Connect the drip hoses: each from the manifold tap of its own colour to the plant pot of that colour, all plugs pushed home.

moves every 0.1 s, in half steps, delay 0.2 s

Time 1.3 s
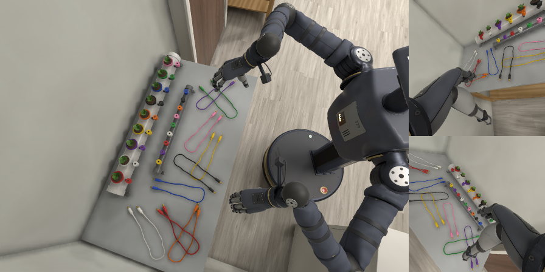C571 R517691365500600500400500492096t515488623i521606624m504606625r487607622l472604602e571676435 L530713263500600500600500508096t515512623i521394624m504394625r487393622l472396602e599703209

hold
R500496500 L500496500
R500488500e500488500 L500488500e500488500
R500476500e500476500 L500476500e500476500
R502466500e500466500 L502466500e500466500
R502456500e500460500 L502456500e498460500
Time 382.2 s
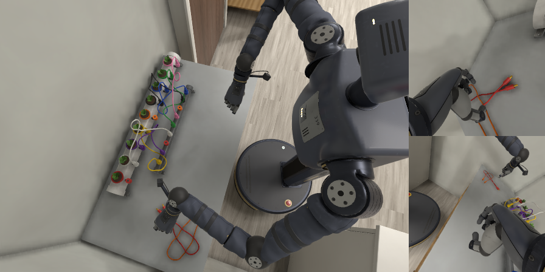C571 R526741368500600500463500407011t518528606i518566608m506543574r490540566l479539560e570657452 L449752242507600494569500573041t515491617i515415618m506456574r490460566l479461560e532699221

L471526487506484510500
L482524491502492506500
L490522496
L496514498
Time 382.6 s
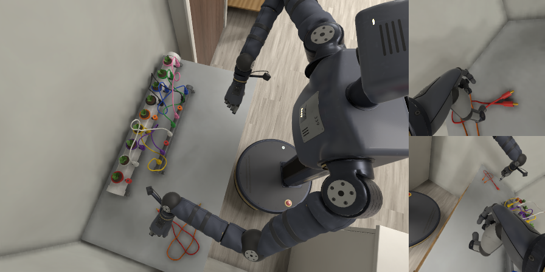C571 R526741369500600500463500407011t518528606i518566608m506543574r490540566l479539560e570657452 L442758239500600500558500581041t515491617i515415618m506456574r490460566l479461560e531700226

L498506500
hold
hold
L490514502
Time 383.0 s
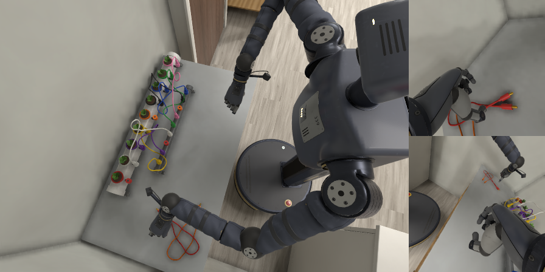C571 R526741369500600500463500407011t518528606i518566608m506543574r490540566l479539560e570657452 L441760239500600500558500581041t515491617i515415618m506456574r490460566l479461560e530701227

L482530505
L476538507
L478538505
L486538503
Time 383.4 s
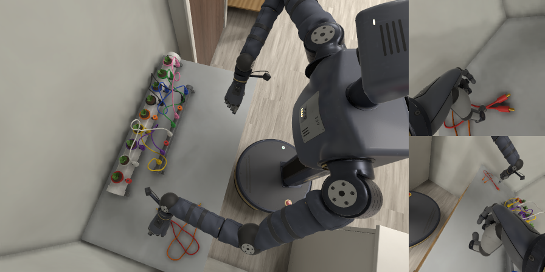C571 R526741368500600500463500407011t518528606i518566608m506543574r490540566l479539560e570657452 L438765240500600500559500581041t515491617i515415618m506456574r490460566l479461560e528701232

L496536500
L500530500
L500524500
L500516500
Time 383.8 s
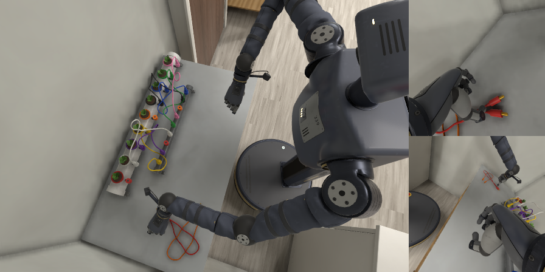C571 R526741369500600500463500407011t518528606i518566608m506543574r490540566l479539560e570657452 L436772240500600500559500581041t515491617i515415618m506456574r490460566l479461560e526701237

L500508498500498500500
L494506490t501501500
L487504480
L483502475
